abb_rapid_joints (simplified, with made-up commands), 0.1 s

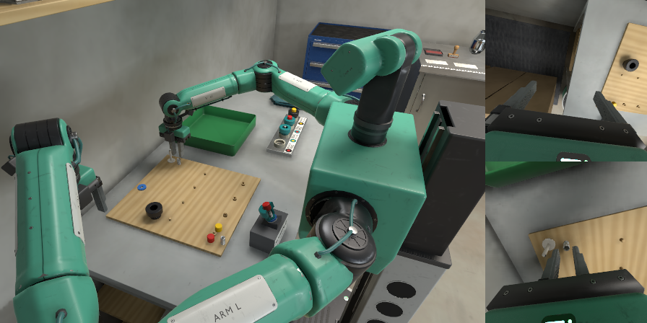R joints 94 33 -103 78 -84 81 -43, 693 -213 70, -1 -1 -100, -100 6 1, 25. L joints 104 57 -83 100 -80 106 -136, 571 341 278, 1 0 -100, 0 -100 0, 110. Torso joints 542. Camera 118 619 767, 27 -75 -60, -94 -35 2
T_ROB_R: MoveAbsJ [94.2,33.1,-103.3,78.1,-84.3,80.5,-42.7], v10, fine, tool0;
T_ROB_R: g_MoveTo 24.7;
T_ROB_L: MoveAbsJ [103.8,56.9,-83.5,99.5,-79.8,105.9,-135.6], v10, fine, tool0;
T_ROB_L: g_MoveTo 110.0;
Set_torso [541.7];

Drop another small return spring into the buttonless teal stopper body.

T_ROB_R: MoveAbsJ [92.7,32.9,-103.6,77.9,-85.3,79.0,-42.6], v150, fine, tool0;
